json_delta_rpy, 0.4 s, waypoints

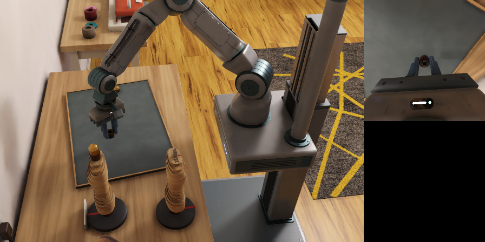R 572 70 65, 1 1 -100, 81 59 1, 27. Base. Camera 438 1070 1014, -9 -73 -67, -99 11 1

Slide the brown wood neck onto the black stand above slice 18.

{"arm": {"position": {"x": -49.8, "y": 63.2, "z": 145.1}, "rotation": {"roll": -0.5, "pitch": 0.1, "yaw": -5.5}, "grip": 0.21}}
